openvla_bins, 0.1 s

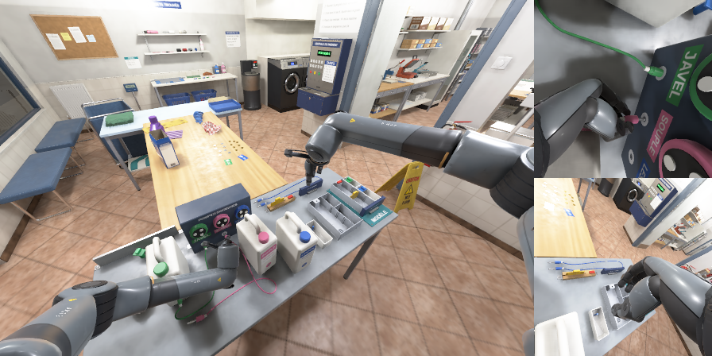R 158 -2 663, 1 78 63, 28 -61 74, 34, tips 17 22 124, 26 72 124, 6 72 124, -13 40 67. L -181 295 829, -4 -34 94, 23 -92 -32, 11, tips 19 -29 124, 24 -58 127, 6 -54 124, -13 -38 59. Base. Camera 1687, 0 -77 -63

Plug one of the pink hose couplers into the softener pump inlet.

128 128 128 128 128 128 90 128 128 128 128 128 128 128 128 128 128 128 128 128 128 128 128 128 128 25 128 128 128 128 128 128 128 128 128 128 128 128 128 128 128
